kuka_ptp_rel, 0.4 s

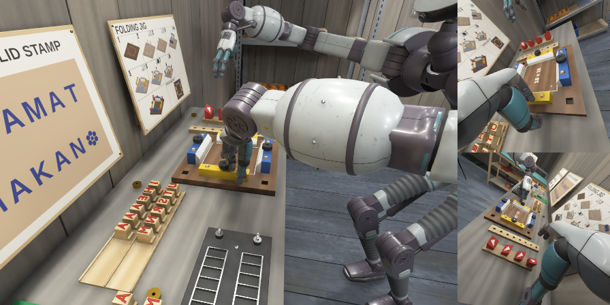R joints 131 74 -80 91 118 -77 -43, 715 -461 211, 0 1 -100, 49 87 1, 119, tips 22 -35 139, 30 150 140, 6 151 141. L joints 133 44 -101 94 119 -54 -41, 776 98 73, 0 0 -100, -16 99 0, 25, tips 22 -26 153, 22 -87 154, 9 -55 93. Torso joints 288. Camera 894 694 479, -14 -86 -50, -99 15 1

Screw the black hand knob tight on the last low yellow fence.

R: PTP_REL {A1 0.15, A2 0.11, A3 0.08, A4 0.22, A5 -0.03, A6 -0.07, A7 0.16}
L: PTP_REL {A1 -1.40, A2 -4.68, A3 1.53, A4 -8.20, A5 1.61, A6 -2.12, A7 -3.30}
L: GRIP(25.7)
L: SET_index({index_x -0.8, index_y -4.6, index_z 1.4})
